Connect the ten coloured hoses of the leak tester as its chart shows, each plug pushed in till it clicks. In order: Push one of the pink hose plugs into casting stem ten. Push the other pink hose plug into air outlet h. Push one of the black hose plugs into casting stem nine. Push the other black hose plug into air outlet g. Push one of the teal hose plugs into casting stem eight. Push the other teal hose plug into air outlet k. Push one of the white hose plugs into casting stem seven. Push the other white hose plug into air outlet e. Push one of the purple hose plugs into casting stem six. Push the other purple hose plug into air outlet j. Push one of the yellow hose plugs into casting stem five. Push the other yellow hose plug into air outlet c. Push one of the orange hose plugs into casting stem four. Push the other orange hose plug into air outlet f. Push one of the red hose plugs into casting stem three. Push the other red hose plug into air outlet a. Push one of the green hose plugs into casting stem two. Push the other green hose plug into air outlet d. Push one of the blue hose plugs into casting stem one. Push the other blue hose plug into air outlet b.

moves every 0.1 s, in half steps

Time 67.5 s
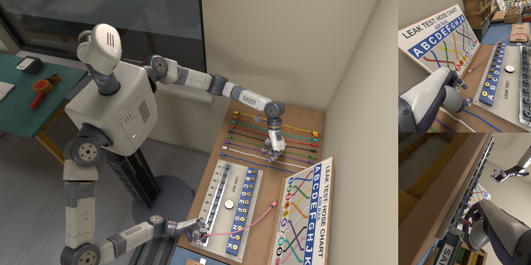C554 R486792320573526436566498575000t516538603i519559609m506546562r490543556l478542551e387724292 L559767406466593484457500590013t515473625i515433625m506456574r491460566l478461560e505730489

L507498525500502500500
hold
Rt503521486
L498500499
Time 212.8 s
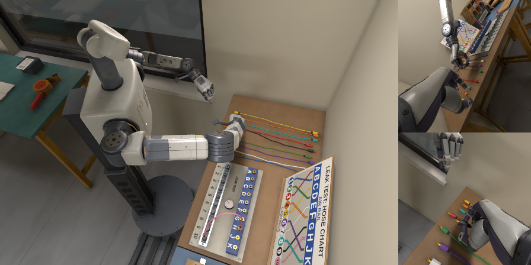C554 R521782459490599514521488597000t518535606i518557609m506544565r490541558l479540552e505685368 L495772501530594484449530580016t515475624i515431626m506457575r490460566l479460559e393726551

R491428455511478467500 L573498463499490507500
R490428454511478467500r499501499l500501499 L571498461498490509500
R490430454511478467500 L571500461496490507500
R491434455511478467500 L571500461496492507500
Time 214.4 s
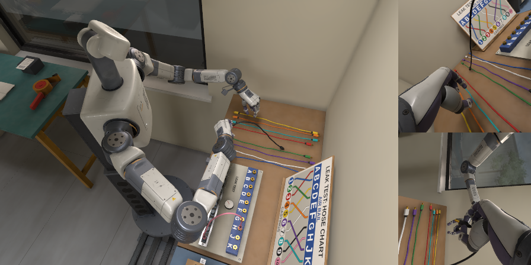C554 R518741425553565554444479580001t518535606i518557609m506545563r490542556l478542551e477694307 L551772472511598483426519564016t515475624i515431626m506457575r490460566l479460559e453743524

R494474455509478465500 L563500468498492506500
R494474458511478467500 L558500471498492506500
R496478462511482470500 L551500476498494506500
R498486466508484473500 L544498477499494504500
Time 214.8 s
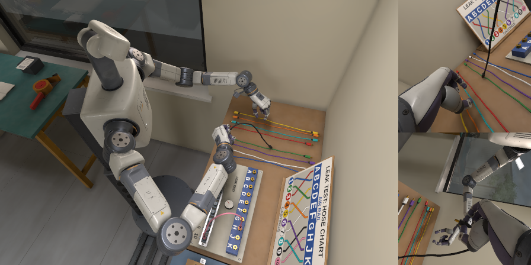C554 R517735417557548566430488570001t518535606i518557609m506545563r490542556l478542551e466701300 L562772466507598481422517560016t515475624i515431626m506457575r490460566l479460559e464740515

R498500472507486477500 L538500481499494504500
R497514479505488483500 L533500484
R498518487504492490500 L522500490
L510500495500498500500
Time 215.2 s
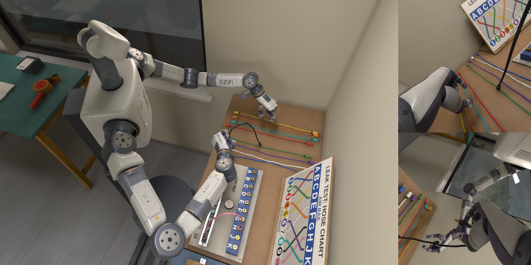C554 R516736412557539572423495564001t518535606i518557609m506545563r490542556l478542551e462705298 L569772463505598481420515558016t515475624i515431626m506457575r490460566l479460559e470737509

R500502500501500498500
hold
hold
hold
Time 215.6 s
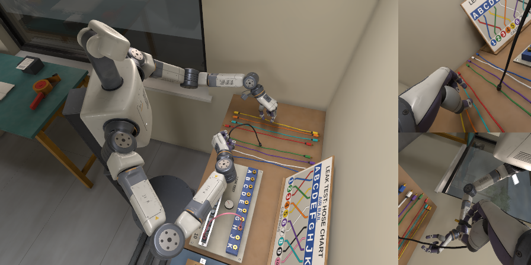C554 R516736413557538573423495564001t518535606i518557609m506545563r490542556l478542551e461705298 L569772463505598481419515557016t515475624i515431626m506457575r490460566l479460559e470737509

hold
L501500498
L503500497
R500500500
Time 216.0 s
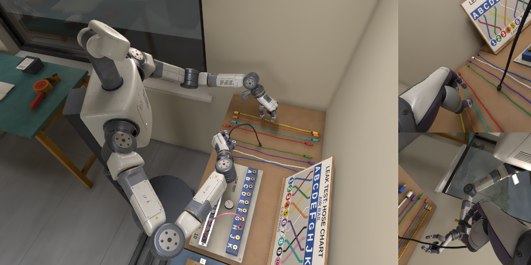C554 R516737413557538573423495564001t518535606i518557609m506545563r490542556l478542551e461705298 L569772462505598481419515557016t515475624i515431626m506457575r490460566l479460559e471737509

hold
hold
L497512479509508505500
L494526455516514509500
L493538435522518511500
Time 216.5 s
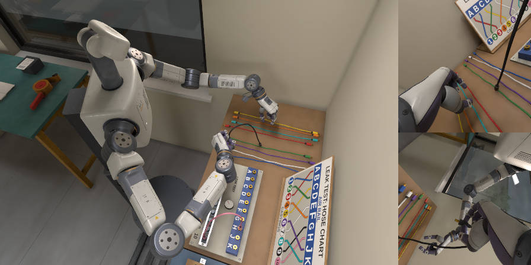C554 R516736413558538573423495564001t518535606i518557609m506545563r490542556l478542551e461705298 L569774459501599485422510561016t515475624i515431626m506457575r490460566l479460559e473736506

L492544434523518513500
L485552441519514509500
L480560453513510506500
L477562469
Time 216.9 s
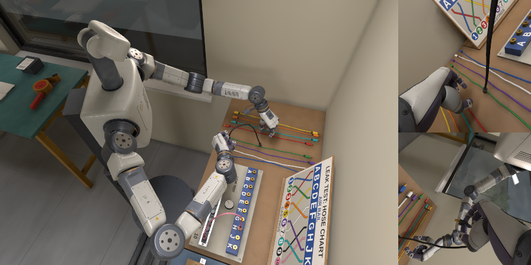C554 R516737412558538573423495564001t518535606i518557609m506545563r490542556l478542551e461705298 L567783448495600497427498569016t515475624i515431626m506457575r490460566l479460559e477735497

L477554475
L476544479
L474532478
L480520480
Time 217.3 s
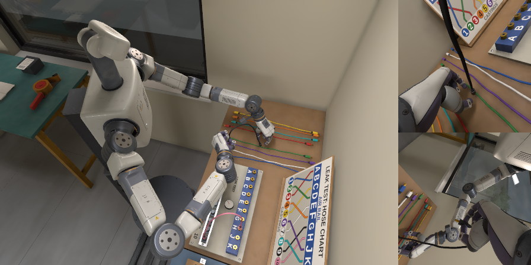C554 R516737412557538573423495564001t518535606i518557609m506545563r490542556l478542551e461705298 L561793443494600499428496570016t515475624i515431626m506457575r490460566l479460559e474739494

L483514485
L492506491
hold
L500500500
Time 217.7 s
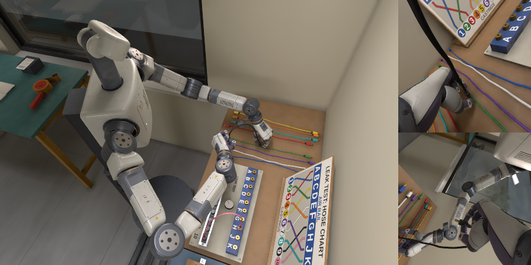C554 R516737412557538573423495564001t518535606i518557609m506545563r490542556l478542551e461705298 L559795441494600499428496570016t515475624i515431626m506457575r490460566l479460559e473741494

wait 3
Lt500495500i500506500
hold
Lt500495500i500506500
Lt500496500i501506500
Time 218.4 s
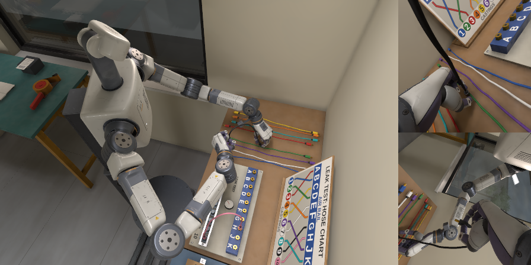C554 R516737412557538573423495564001t518535606i518557609m506545563r490542556l478542551e461705298 L559795441494600499428496570009t515471624i515437626m506457575r490460566l479460559e473741494

Lt500496500i501506500
Lt500496500i501506500
Lt499496500i500507500
Lt500497499i500505498m500500499
